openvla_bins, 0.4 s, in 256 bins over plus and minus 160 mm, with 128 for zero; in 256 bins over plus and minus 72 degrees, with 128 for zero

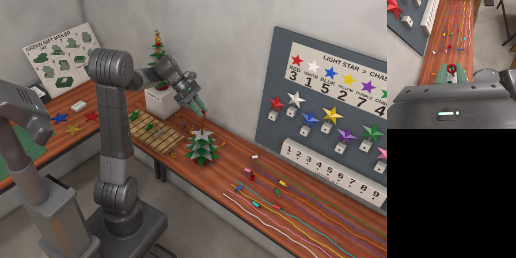R 35 -68 1293, 61 76 21, -51 58 -63, 21. Base. Camera 1112, 0 -73 -68

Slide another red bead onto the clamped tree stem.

128 139 138 128 128 128 1 128 128 128
